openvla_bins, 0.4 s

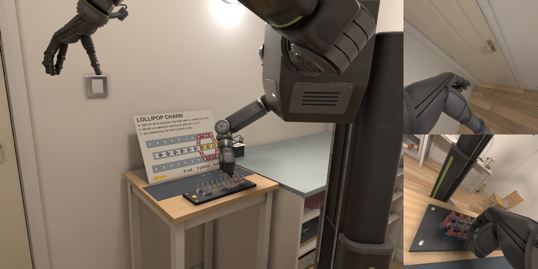R 115 171 1129, -1 97 23, 8 23 -97, 0, tips 14 35 91, 16 44 93, 6 38 53, -8 36 47, -18 35 43. L -281 -144 619, -1 97 23, 100 3 -7, 81, tips 13 10 103, 18 -89 104, 3 -89 105, -11 -90 102, -24 -88 86. Base. Camera 466, 1 -97 -23

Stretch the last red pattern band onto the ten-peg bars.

123 128 130 128 128 128 0 128 128 128 128 128 128 128 128 128 128 128 128 128 128 128 128 128 128 128 128 128 255 128 128 128 128 128 128 128 128 128 128 128 128 128 128 128 128 128 128
